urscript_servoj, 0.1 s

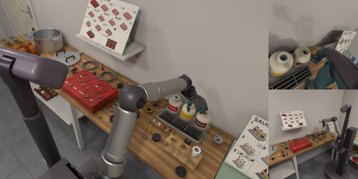R joints -11 29 -20 78 -22 49 60, 649 -95 184, 3 2 -100, 61 -79 0, 53, tips 15 13 124, 24 80 126, 6 81 125, -10 40 66, -22 39 59. Torso joints 615. Base. Camera -149 -268 942, 60 47 -65, 65 -76 5
servoj([-0.1988, 0.5104, -0.3503, 1.3642, -0.3753, 0.8568, 1.0438])
rq_move(115)
set_thumb([0.015, 0.013, 0.124])
set_index([0.024, 0.080, 0.126])
set_middle([0.006, 0.081, 0.125])
set_ring([-0.010, 0.040, 0.066])
set_little([-0.022, 0.039, 0.059])
set_torso([0.615])
set_base([0.000, 0.000, 0.0000])

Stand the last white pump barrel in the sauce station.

servoj([-0.2065, 0.3797, -0.4145, 1.5498, -0.4229, 0.8353, 1.0953])
rq_move(116)
set_index([0.024, 0.081, 0.126])
set_ring([-0.010, 0.041, 0.066])
set_little([-0.021, 0.039, 0.058])
